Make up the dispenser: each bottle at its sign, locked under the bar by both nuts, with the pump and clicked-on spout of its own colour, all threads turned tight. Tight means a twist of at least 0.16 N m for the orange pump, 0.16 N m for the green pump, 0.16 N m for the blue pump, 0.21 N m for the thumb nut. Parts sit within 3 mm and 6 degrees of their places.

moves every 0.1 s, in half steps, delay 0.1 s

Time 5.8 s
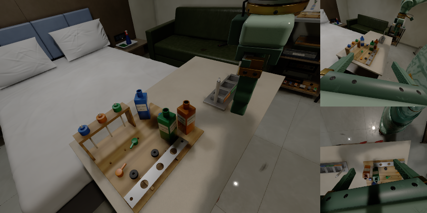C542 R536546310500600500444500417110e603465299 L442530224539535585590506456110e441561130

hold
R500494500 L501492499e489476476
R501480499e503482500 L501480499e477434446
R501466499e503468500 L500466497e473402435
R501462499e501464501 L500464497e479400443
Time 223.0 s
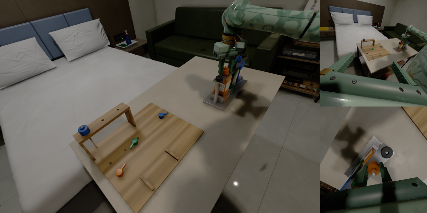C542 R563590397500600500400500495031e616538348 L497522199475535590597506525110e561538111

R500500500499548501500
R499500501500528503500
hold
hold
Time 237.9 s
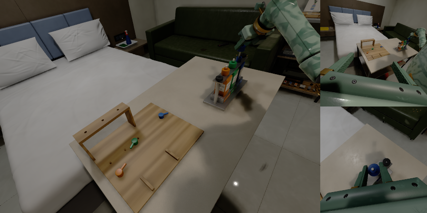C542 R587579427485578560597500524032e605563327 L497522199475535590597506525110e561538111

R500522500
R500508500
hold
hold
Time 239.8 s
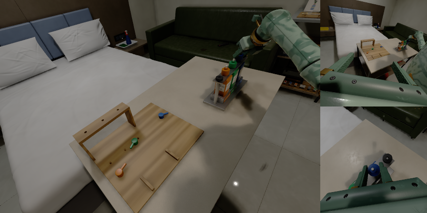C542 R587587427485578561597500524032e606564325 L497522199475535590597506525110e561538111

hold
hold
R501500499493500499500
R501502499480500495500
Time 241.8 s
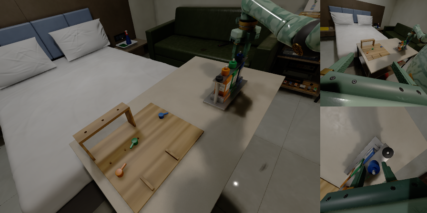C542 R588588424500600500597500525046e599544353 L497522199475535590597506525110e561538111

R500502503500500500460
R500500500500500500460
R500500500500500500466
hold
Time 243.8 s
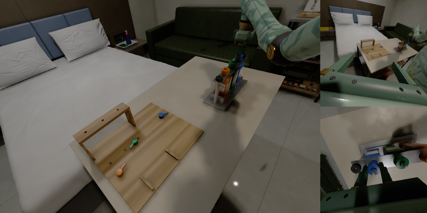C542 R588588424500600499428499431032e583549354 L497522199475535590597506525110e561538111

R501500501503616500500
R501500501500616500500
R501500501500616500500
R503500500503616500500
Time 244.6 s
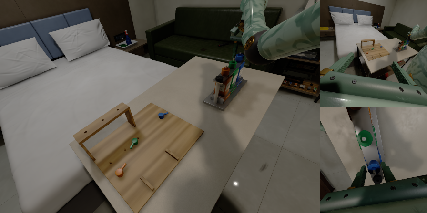C542 R588588424500600500429500571043e568547356 L497522199475535590597506525110e561538111

R500500500500492500500
R500500500500452500500
R500500500500410500500
R500498500501388499500e539512493
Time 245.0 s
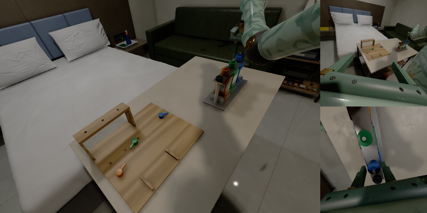C542 R588589424500600500422500562043e569547356 L497522199475535590597506525110e561538111

R500498500500384497500
R500500500499384499500
R499500499497384500500
R499500499500384500500
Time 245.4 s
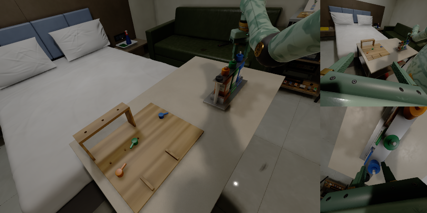C542 R588588424501600500403501475043e578549354 L497522199475535590597506525110e561538111

R500500500500386500500
R500500500500386500500
R500500500500384500500
R500498500500384500500
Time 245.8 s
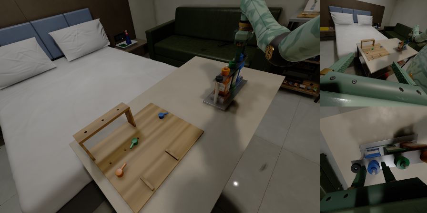C542 R588589424500600500454500411043e586549353 L497522199475535590597506525110e561538111

R500498500499384499500
R500500500499386499500
R500500500500386500500
R500500500500384500500
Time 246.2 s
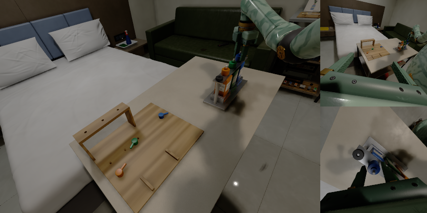C542 R588589424501600500525499403043e591547354 L497522199475535590597506525110e561538111

R500498500500384500500
R500498500500384500500
R500500500500384500500
R500500500500384500500e511494500
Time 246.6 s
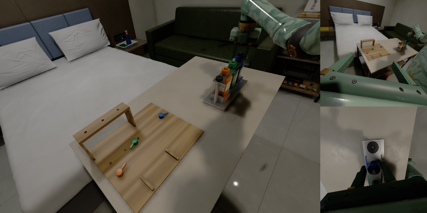C542 R588589424501600500593499464043e598545354 L497522199475535590597506525110e561538111

R500500500500392500500
R500498500500432500500
R500498500500474500500
hold
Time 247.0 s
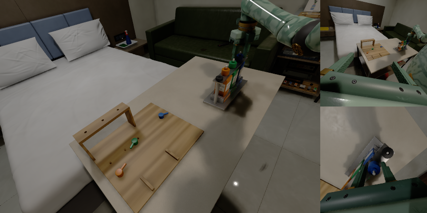C542 R588589424500600500597500523043e599544354 L497522199475535590597506525110e561538111

R500500500
R500500500500502500460
R501500499500500500460
R501498499500500500460
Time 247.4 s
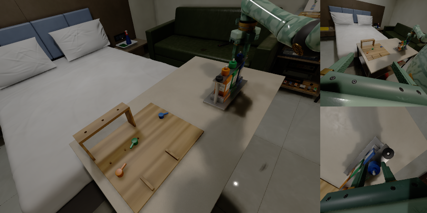C542 R588589424500600500597500524041e599544354 L497522199475535590597506525110e561538111

hold
R500500500500508500500
R500500500500546500500
R500500500500588500500
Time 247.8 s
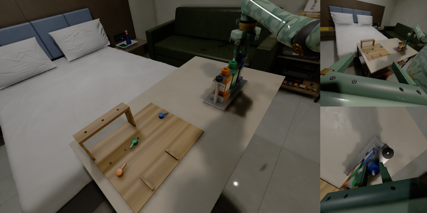C542 R588589424500600500598500519031e599544354 L497522199475535590597506525110e561538111

R501500501500612500500e484510499
R500500500501616501500
R500500500501616501500
R500500500501616501500
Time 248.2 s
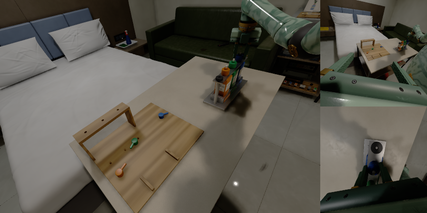C542 R588589424500600500588500453031e596546353 L497522199475535590597506525110e561538111

R499500501501616501500e473510500
R499498501501616501500
R499500501501616501500
R500500500501616501500
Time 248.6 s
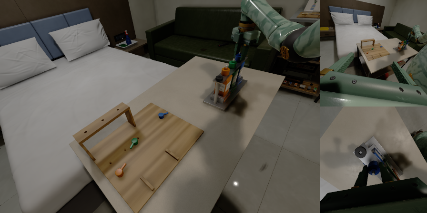C542 R588589424501600500524500403031e592547353 L497522199475535590597506525110e561538111

R500498500503616503500
R500500500503616503500
R500500503501616501500
R500500503501616501500
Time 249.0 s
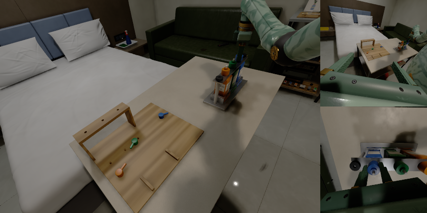C542 R588589424501600500435500424032e584549354 L497522199475535590597506525110e561538111

R500498503501616501500
R501500501503616500500
R501500501503616500500
R503500500503614500500
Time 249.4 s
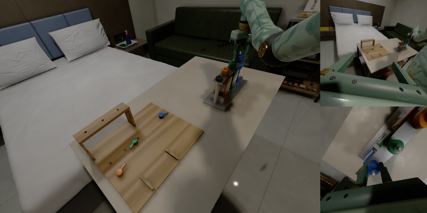C542 R588589424500600499401500487032e578549355 L497522199475535590597506525110e561538111

R501500501501614501500
R501500501501608501512
R501500501500570500500
hold
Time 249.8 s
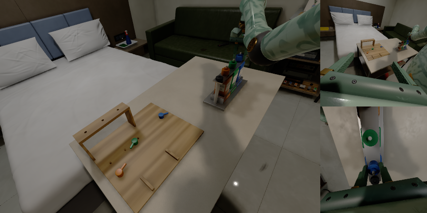C542 R588589424500600500427500569044e569547356 L497522199475535590597506525110e561538111

hold
R500498497503492500500
R500498500501454499500e520510494
R500500500500410500500
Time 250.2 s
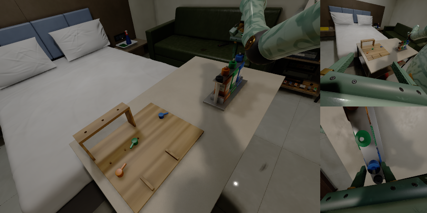C542 R588589424500600500427500568044e570548355 L497522199475535590597506525110e561538111

R500502500499388499500
R500500500499384499500
R500498500500384500500
R500500500500384500500
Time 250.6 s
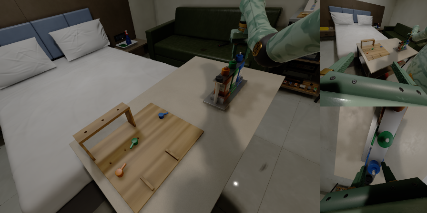C542 R588589424501600500400501495044e577549354 L497522199475535590597506525110e561538111

R500500500499386499500e544500497
R500498500499386499500
R500500500499384499500
R500500500500384500500
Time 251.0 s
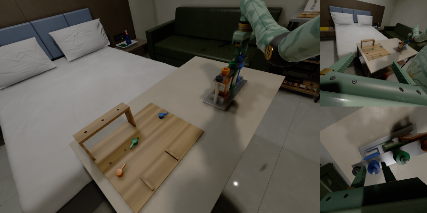C542 R588589424501600500428501430044e584549354 L497522199475535590597506525110e561538111

R500500500500384500500
R500498500500386500500
R500498500499386499500
R500500500499384499500
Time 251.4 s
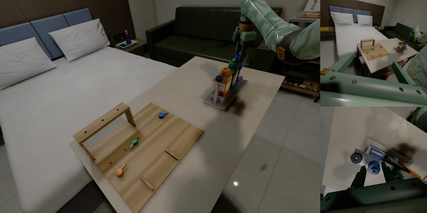C542 R588589424501600500514500401044e593547353 L497522199475535590597506525110e561538111

R500500500500384500500
R500500500500384500500
R500498500500384500500e513494501
R500498500500384500500
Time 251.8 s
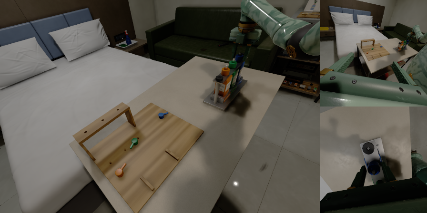C542 R588589424501600500583499445044e597545353 L497522199475535590597506525110e561538111

R499498499500384500500
R501500499499392499500
R500500500500432500500
R500500500500474500500
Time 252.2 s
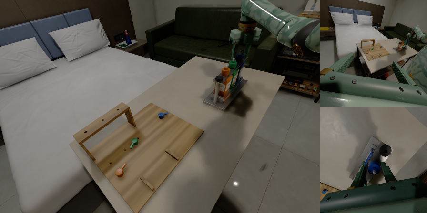C542 R588589424500600500599500513044e599544353 L497522199475535590597506525110e561538111

hold
hold
R500498500500500500460
R500498500500500500460
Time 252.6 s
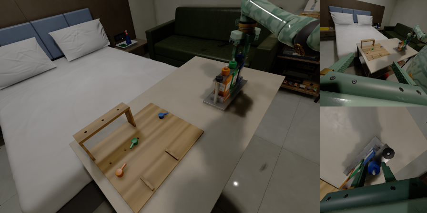C542 R588589424501600500597500525044e600544354 L497522199475535590597506525110e561538111

R500498500500500500465
hold
R500500500500508500500
R500500500500548500500
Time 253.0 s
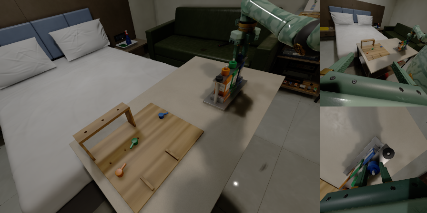C542 R588589424501600500597500525032e600544354 L497522199475535590597506525110e561538111

R500500500501590501500e486510498
R501500501501610501500
R501500501501614501500
R500500500501616501500
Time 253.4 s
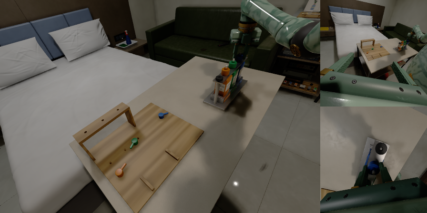C542 R588589424501600500596499472032e597545353 L497522199475535590597506525110e561538111

R500500500501616501500
R499498501501616501500e476512500
R499498501501616501500
R499500501501616501500
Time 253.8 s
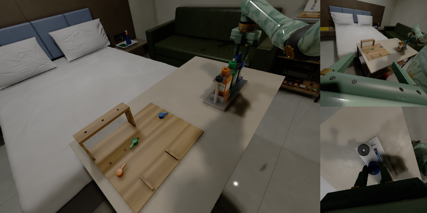C542 R588589424501600500534499406032e592547353 L497522199475535590597506525110e561538111

R500500500501616501500
R500500500501616501500
R501500501501616501500
R501500501501616501500
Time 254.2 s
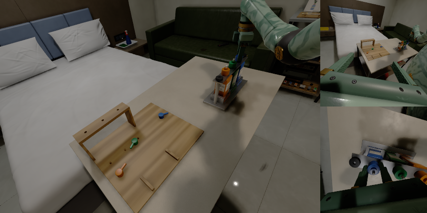C542 R588589424501600499462500407032e588549353 L497522199475535590597506525110e561538111

R501498501503616500500
R501498501503616500500
R501500501503616500500
R501500501501616501500
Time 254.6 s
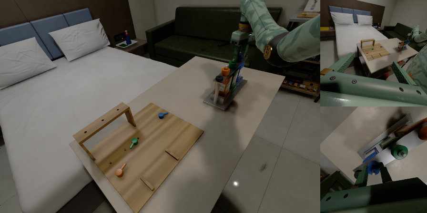C542 R588589424500600500406500466032e581549354 L497522199475535590597506525110e561538111

R503500500501612501500
R501500499500598500500
R500500500500580500500
R501500501500562500500
